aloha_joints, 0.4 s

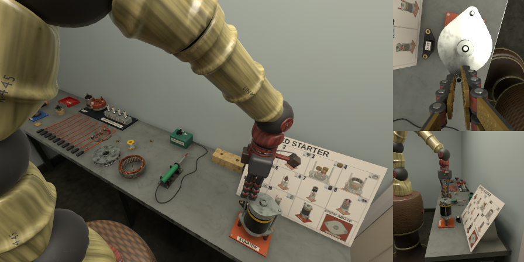R joints 32 1 29 102 0 48 -137, 441 -258 210, -1 0 -100, -97 -26 1, 9. Torso joints 205. Base. Camera 40 -297 710, 69 41 -60, 52 -85 2
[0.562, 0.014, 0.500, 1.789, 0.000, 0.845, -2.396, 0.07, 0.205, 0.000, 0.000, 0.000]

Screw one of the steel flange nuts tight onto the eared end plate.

[0.560, 0.011, 0.501, 1.790, 0.006, 0.839, -2.198, 0.00, 0.205, 0.000, 0.000, 0.000]
